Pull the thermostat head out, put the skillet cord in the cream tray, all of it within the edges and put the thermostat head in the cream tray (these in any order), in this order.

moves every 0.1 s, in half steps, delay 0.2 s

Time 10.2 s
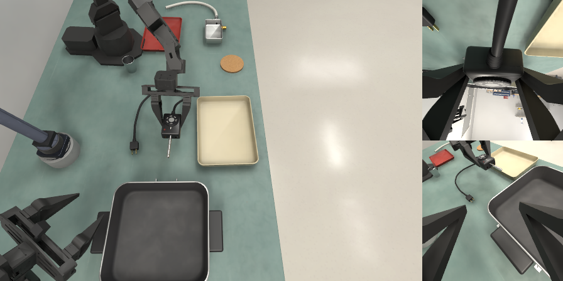C563 R441619273546553572577517439066 L477636335500564423600497498049

L639508517503544495500
L639508519503544495500
L634516522503544495500
L613532521503536495500
L588550518501526496500
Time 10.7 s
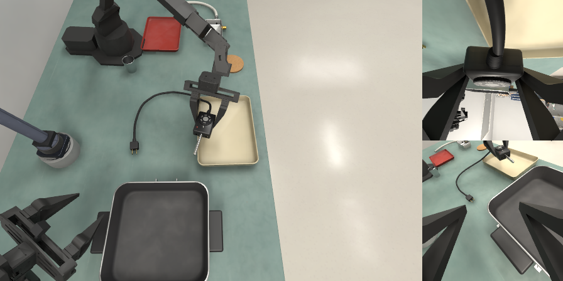C563 R441619273546553572577517439066 L498639337482565426596496474049

L557562513
L531564505
L517552503497504496500
L510538500
L510524498
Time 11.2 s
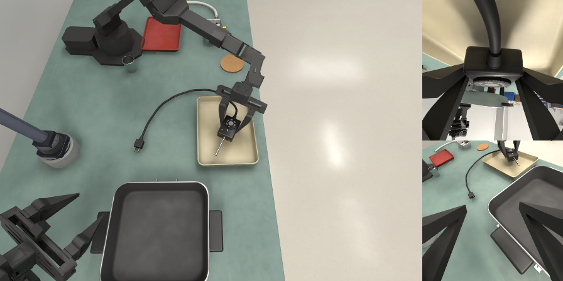C563 R441619273546553572577517439066 L515650340468567433589497455049

L510514498
L508510499
hold
hold
L504510501502498500517
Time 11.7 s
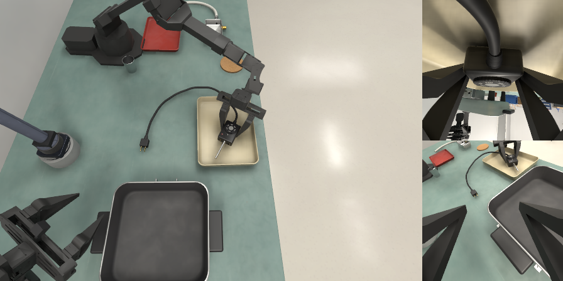C563 R441619273546553572577517439066 L516657340468567433588495453049

hold
hold
hold
L503502504
L505478505
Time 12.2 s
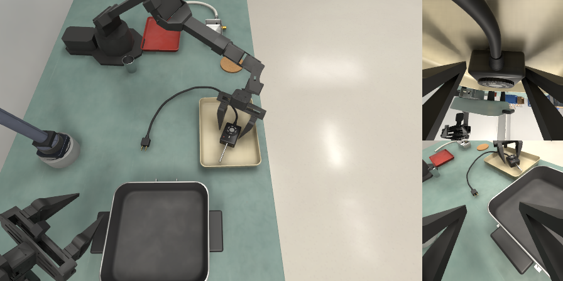C563 R441619273546553572577517439066 L517658340468566432588495454065

L506444509
L508404511
L506364511
L488342512497496492500
L458338517494492487500
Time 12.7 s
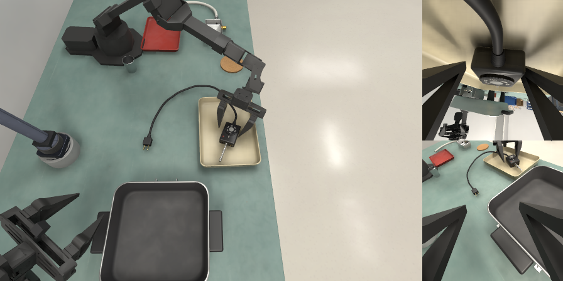C563 R441619273546553572577517439066 L516656342466567434589500454066

L420366522494486487500
L389404525496480487500
L366432523496478489500
L356448522496476490500
L355456520496474490500
